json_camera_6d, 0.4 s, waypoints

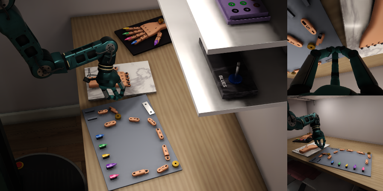R -111 1 1848, 29 61 73, 57 -73 38, 0, tips 0 -9 153, 7 4 154, -7 4 153. Base. Camera 1389, 0 -70 -72
{"arm": {"position": [-0.111, 0.001, 1.848], "rotation": [-0.768, -0.304, 0.564, 0.569, -0.728, 0.382], "gripper": 0.000, "thumb": [0.000, -0.009, 0.153], "index": [0.007, 0.004, 0.154], "middle": [-0.007, 0.004, 0.153]}, "base": [0.000, 0.000, 0.000]}

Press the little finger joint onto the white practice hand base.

{"arm": {"position": [-0.099, -0.021, 1.827], "rotation": [-0.740, -0.263, 0.619, 0.537, -0.785, 0.308], "gripper": 0.001, "thumb": [0.000, -0.004, 0.150], "index": [0.000, 0.000, 0.150], "middle": [0.000, 0.000, 0.150]}, "base": [0.000, 0.000, 0.000]}
